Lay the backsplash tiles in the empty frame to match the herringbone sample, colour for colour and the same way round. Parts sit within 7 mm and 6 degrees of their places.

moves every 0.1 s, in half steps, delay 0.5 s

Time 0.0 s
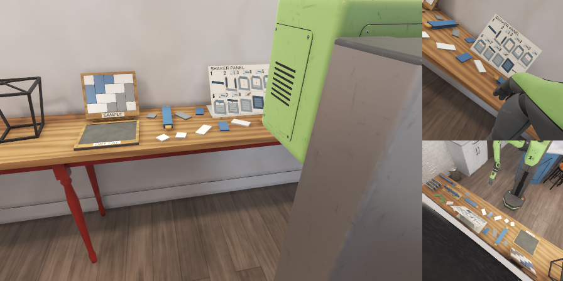C530 R596599478500600500471500596096t515488623i521606624m504606625r487607622e629486434

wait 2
Ri501500500r500489501
Ri502500500m501500500r500458494
Rm502500500r502437467
Rm502500500r503451448
Ri501500500r502480459
Rr501497481
Rr500499493
Rt500501500i500499500m500499500r500501495
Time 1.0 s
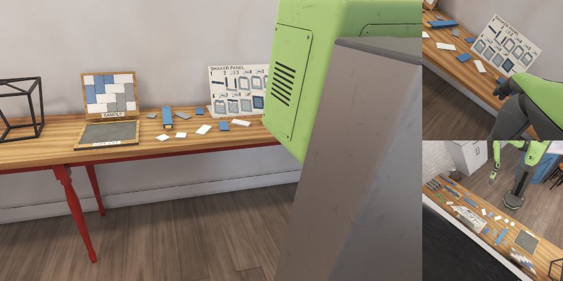C530 R596599478500600500471500596096t515488623i523605624m505606625r488560612e629486434

R512506490503508503500t500509501i500488501m500491500
R531514471506522508500t500511501i500485501m500488500
R544520460509532511500t500514501i500487500m500488500
R548520454509536511500t500511500i500496500m500488500
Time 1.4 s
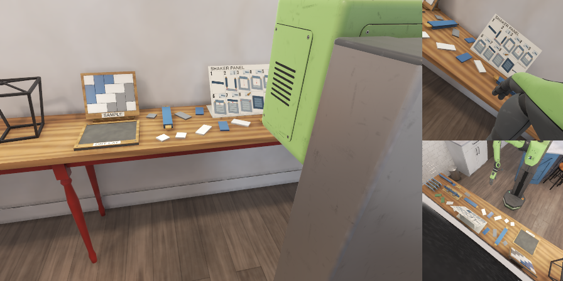C530 R596599478500600500471500596096t515488623i524605624m506606625r490539570e629486434

R546520456509538511500t500505500i500496500m500495500
R543518455508538509500t500504500m500496500
R542518457505536509500t500506500i500496500r500500499
R545520457503536510500t500501500i500499500m501500500r500499500
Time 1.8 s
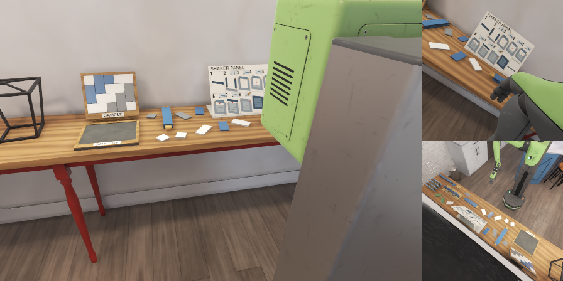C530 R601602474495600504484495599078t515500624i524590625m506594625r490540566e638491430

R548520457503536510500t500505500i500497500m500497500r500500499
R546518458503536510500t500498500i500501500m500499500r500500501
R543516458503536510500i500501500
R542518459503536510500
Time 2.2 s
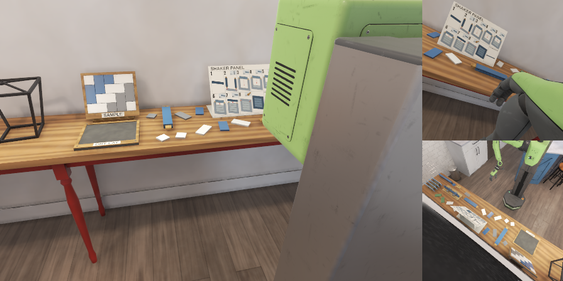C530 R610605465490599512513489599064t515508624i524586625m506587625r490541566e653501421

R542518459504538507500t500499500
R542516459504538505500r500500499e531566422
R540516461503538503500e526576410
R537518460501538502500e516582410
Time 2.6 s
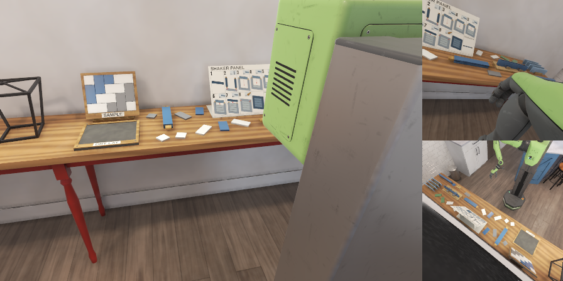C530 R620609456486597518539489591063t515508624i524586625m506586625r490540566e666514407

R536520459500538500500
R536520459499538498500
R536518462497538497500
R536518462497538497500
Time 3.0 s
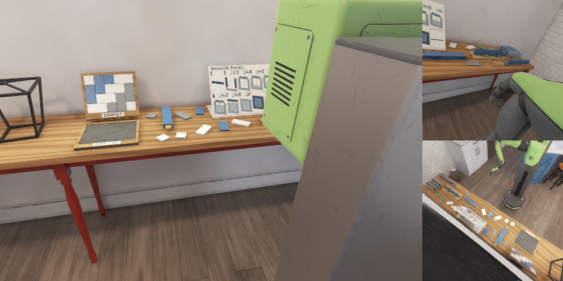C530 R629613448487596525564489576064t515507624i524586625m506586625r490540566e674529389

R537518460496538495500
R539518459496538493500
R539518459496538493500
R536518459496538493500
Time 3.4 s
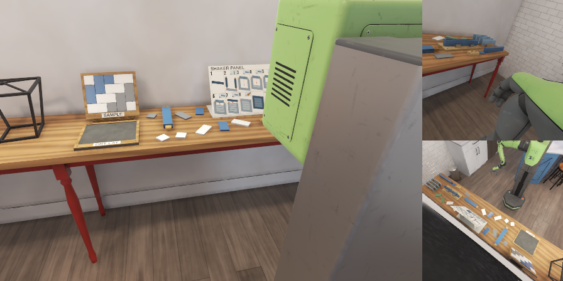C530 R637617439495596527582489555064t515507624i524586625m506586625r490540566e674544373

R525514468495528494500
R511506485
hold
hold
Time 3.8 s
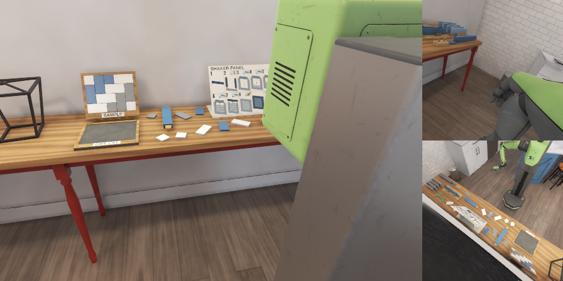C530 R646621430506597524594486530064t515507624i524586625m506586625r490540566e671554364

hold
B501500505
B504500519
B508500538
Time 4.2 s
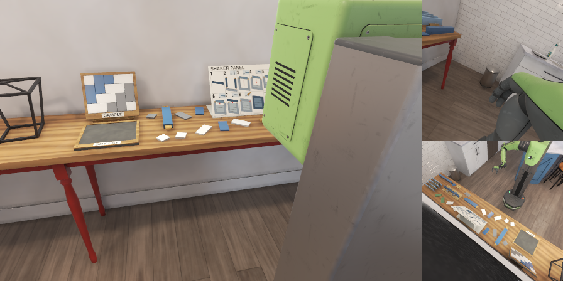C530 R649623426512597521597484519064t515507624i524586625m506586625r490540566e669558362

R497500505 B511501554
B513501563
B513501563
B512501556
B509500543
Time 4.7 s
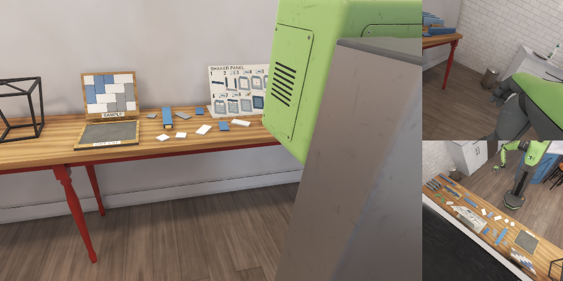C530 R646623430511597522596484522064t515507624i524586625m506586625r490540566e667558369

B505500526
B504500509
R503500495 B511500501
B525500498
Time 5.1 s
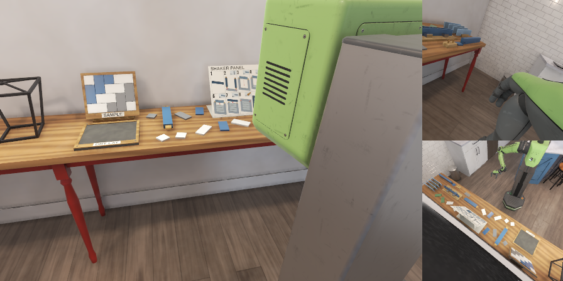C530 R625623450507597523591484539064t515507624i524586625m506586625r490540566e656558393

B539500499
R493502511 B551500499
B558500499
B561500499
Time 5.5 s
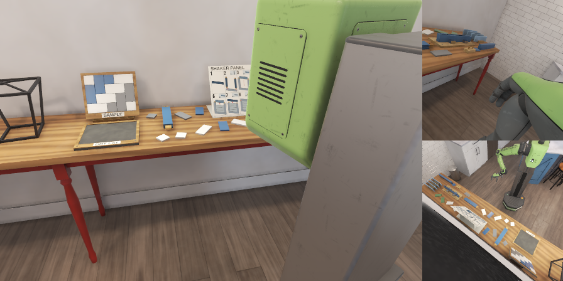C530 R616623456506597523588484545064t515507624i524586625m506586625r490540566e652558401

B559500499
B554500499
B545500499
B533500500
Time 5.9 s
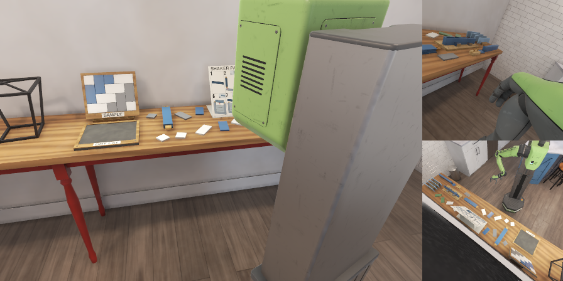C530 R607623471506597523588484545064t515507624i524586625m506586625r490540566e642558417

B519500500
B507500502
B502500509
B503500521
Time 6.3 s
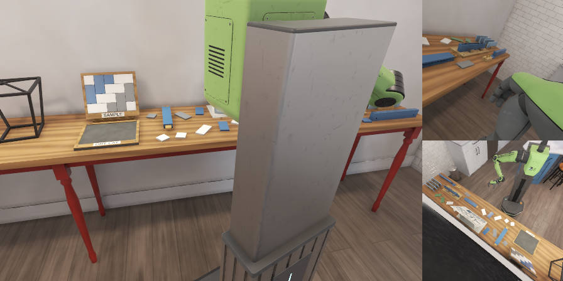C530 R594623492506597523588484545064t515507624i524586625m506586625r490540566e629558437

R497498503 B506500533
B509500544
R495500504 B511501553
B513501561
